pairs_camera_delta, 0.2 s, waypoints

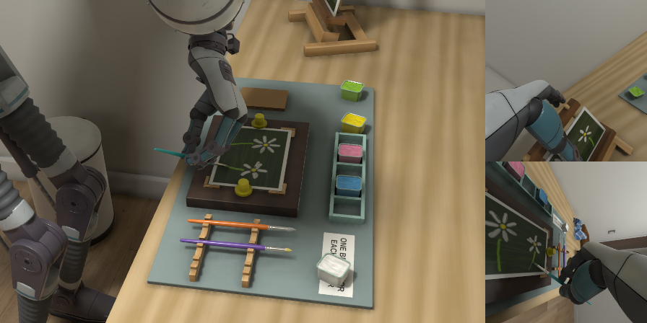R -80 -13 1108, -49 85 16, 63 48 -61, 2, tips 22 46 153, 34 69 155, 8 68 155. L 237 -469 1474, 1 78 63, -96 -18 23, 119, tips 21 13 152, 30 -130 154, 6 -130 154. Camera 781, -1 -78 -63

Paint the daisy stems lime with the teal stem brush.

R: position x=-7 y=-2 z=+4 rotation rx=+0.0 ry=-0.1 rz=+0.2 grip=-2 thumb thumb_x=+1 thumb_y=+15 thumb_z=-5 index index_x=-2 index_y=-8 index_z=-3 middle middle_x=+0 middle_y=-8 middle_z=-4 | L: position x=+0 y=+0 z=+0
